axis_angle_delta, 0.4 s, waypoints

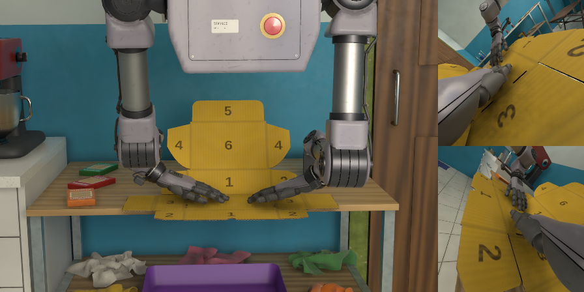R 369 -130 789, 12 17 -98, 54 82 21, 28, tips 55 104 74, 30 142 98, 5 152 103, -20 144 98, -44 122 86. L 443 116 782, 7 -23 -97, 10 97 -22, 33, tips 55 -104 74, 31 -146 93, 5 -157 98, -20 -145 97, -44 -122 85. Base. Camera -1346 89 1309, 98 -3 -18, -3 -100 -1

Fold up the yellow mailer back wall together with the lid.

right position: -2.0 0.1 3.0; rotation: -0.70 0.71 -0.11 3.0; gripper: 1.7; thumb: 0.0 0.0 0.0; index: 0.0 0.2 -0.1; middle: 0.0 -2.4 2.0; ring: 0.0 0.0 -0.1; little: 0.0 0.0 0.0
left position: -0.2 0.2 -1.0; rotation: 0.98 0.08 0.18 0.8; gripper: 1.9; thumb: 0.0 0.0 0.0; index: -0.1 0.4 0.6; middle: 0.0 0.5 0.5; ring: 0.0 0.1 0.1; little: 0.0 0.0 0.0
base: 0.0 0.0 0.0
